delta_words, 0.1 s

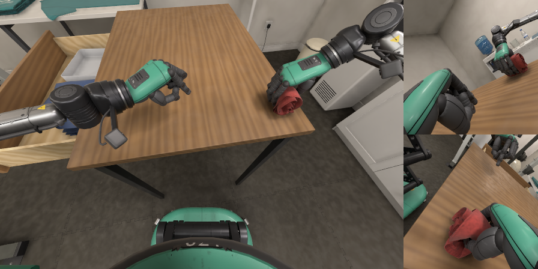R 243 324 309, -3 100 0, -100 -3 -6, 9, tips 15 39 122, 20 63 125, 4 63 125, -13 62 122, -27 61 109. L -41 258 283, 58 70 41, -57 71 -41, 0, tips 21 -44 81, 17 -48 125, 6 -44 74, -10 -40 66, -22 -39 60. Base. Head 0 46. Camera 1185, 0 86 51, 100 0 0

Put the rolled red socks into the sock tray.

R up 2 tipaway 0 close 9t505533482i501477491m500489496r501496500l500498500 Lt500500500i500500500m500501500r500500500l500500500 B500500500 E500499
